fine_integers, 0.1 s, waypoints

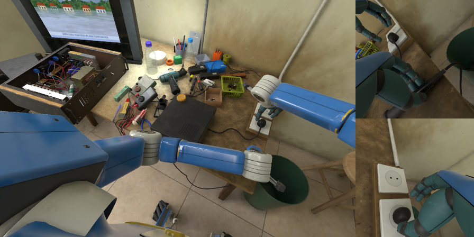R 693 -130 665, 0 0 -100, 68 -73 -1, 56, tips 15 11 124, 24 82 125, 6 82 125. L 475 -111 596, 0 1 -100, -100 8 0, 12, tips 16 -32 124, 24 -60 125, 6 -60 125. Base. Camera 123 31 1212, 57 26 -78, 41 -91 0
69282,-12962,66451,-29170,-11531,31,5587,1533,1143,12412,2366,8225,12548,645,8235,12533,47536,-11101,59587,-21258,22996,62,1220,1558,-3231,12440,2398,-5950,12507,631,-5951,12519,0,0,0

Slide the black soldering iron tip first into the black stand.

69282,-12953,66455,-29131,-11678,123,5626,1547,1110,12413,2363,8246,12548,663,8297,12494,47534,-11104,59585,-21415,22965,73,0,1758,-5931,11440,2198,-4750,12107,530,-4851,12019,-8,-3,2
